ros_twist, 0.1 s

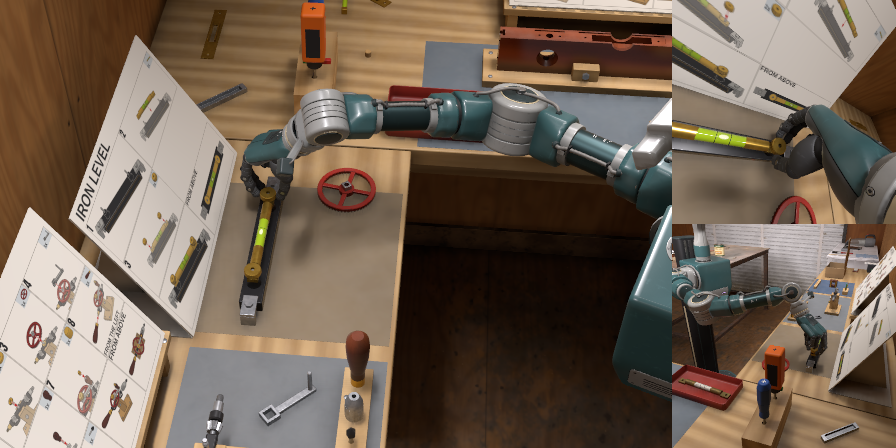R 746 -28 61, 0 -1 -100, 100 2 0, 26, tips 14 26 125, 25 67 126, 7 67 126, -9 40 61, -21 40 54. Base. Camera 28 1102 1426, 31 -60 -74, -89 -45 -1

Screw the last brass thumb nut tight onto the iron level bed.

twist: {linear: {x: 0.003, y: 0.000, z: 0.003}, angular: {x: -0.02, y: 0.00, z: 1.70}}
gripper: {position: 0.019}
thumb: {thumb_x: 0.000, thumb_y: 0.009, thumb_z: 0.000}
index: {index_x: 0.000, index_y: -0.028, index_z: 0.001}
middle: {middle_x: 0.000, middle_y: -0.031, middle_z: 0.001}
ring: {ring_x: 0.000, ring_y: 0.000, ring_z: 0.000}
little: {little_x: 0.000, little_y: 0.000, little_z: 0.000}
cmd_vel: {linear: {x: 0.000, y: 0.000}, angular: {z: 0.00}}
